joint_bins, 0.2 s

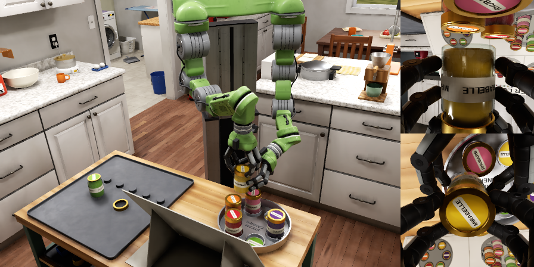R joints -12 -10 82 42 116 152 84, 509 -107 210, 0 0 -100, 72 70 0, 42, tips 18 -29 146, 18 29 146, -18 28 145, -18 -27 145. L joints -17 -14 22 93 72 -63 -132, 504 -102 159, 45 -82 -35, 88 48 0, 53, tips 19 35 146, 18 -34 146, -18 -35 146, -18 37 147. Torso joints 825. Base. Camera 1492 -384 883, -88 12 -46, 16 99 -5

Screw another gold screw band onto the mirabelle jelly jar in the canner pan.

128 128 128 128 128 128 128 55 128 128 128 128 128 128 128 128 128 128 128 128 128 127 128 129 128 128 128 116 128 131 128 128 126 128 128 125 128 128 131 128 128 128 128 128
